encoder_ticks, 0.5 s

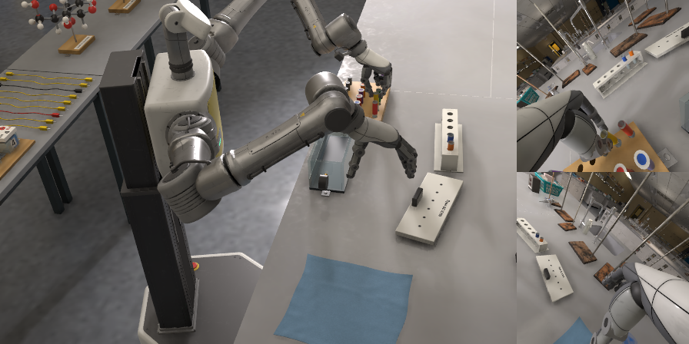R joints 100 107 -72 90 -76 79 -172, 521 -498 303, 0 0 -100, 100 0 0, 104, tips 9 -10 133, 25 112 135, 7 113 135, -11 113 131. L joints 108 69 -107 127 62 -49 78, 620 148 90, 0 0 -100, -95 30 0, 4, tips 16 -35 134, 18 -63 135, 7 -47 78, -11 -43 69. Torso joints 641. Base. Camera 331 -1611 1184, -5 79 -61, 100 -1 -9
3180,3263,1226,3069,1180,2950,91,104,9,-10,133,25,112,135,7,113,135,-11,113,131,3281,2830,834,3497,2757,1489,2933,4,16,-35,134,18,-63,135,7,-47,78,-11,-43,69,641,0,0,2048

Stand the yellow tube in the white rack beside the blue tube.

3179,3263,1225,3069,1180,2948,90,104,9,-10,133,25,112,135,7,113,135,-11,113,131,3396,2784,879,3392,2979,1450,2808,0,17,-49,130,20,-49,130,7,-47,72,-11,-44,63,642,0,0,2048
